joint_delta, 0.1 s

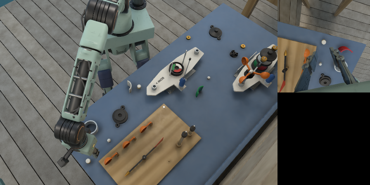R joints 19 52 -15 66 12 65 2, 585 -286 95, -2 1 -100, -58 -81 1, 46. Torso joints 378. Base. Camera 852 -168 1004, -45 15 -88, 31 95 0

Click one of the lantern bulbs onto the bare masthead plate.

R513540504461504491496500
